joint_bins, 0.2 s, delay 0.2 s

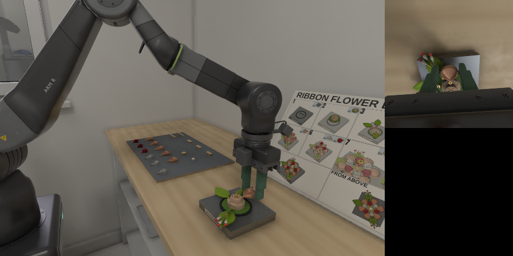R joints 17 49 68 0 63 -17, 606 -237 51, 0 0 -100, -1 -100 0, 37. Torso joints 384. Base. Camera 247 -601 346, 45 85 -27, 88 -47 -1

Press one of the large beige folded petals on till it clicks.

130 118 138 134 114 123 85 128 128 128 128
